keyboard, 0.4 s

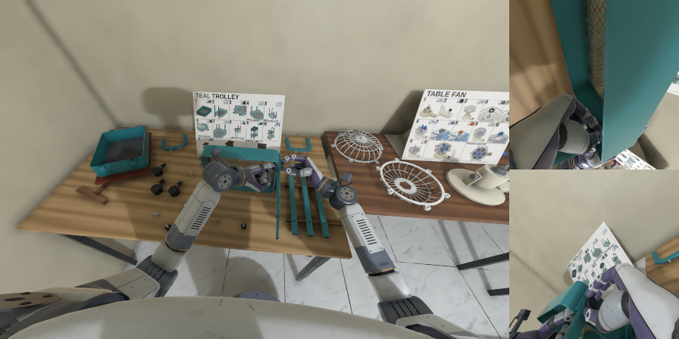R 110 460 420, -99 0 11, 11 -14 98, 15, tips 14 30 124, 23 58 125, 7 61 125, -10 40 58, -21 40 53. L 66 464 409, 89 -6 45, -1 -99 -11, 0, tips 17 -40 124, 18 -53 125, 7 -45 63, -10 -43 55, -22 -42 50. Base. Head 5 49. Camera 619, 0 76 65, 100 0 0

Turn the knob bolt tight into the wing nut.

R> a1 k25 j3 x14 thumb 1 3 0 middle -1 -1 0 little 0 1 -1
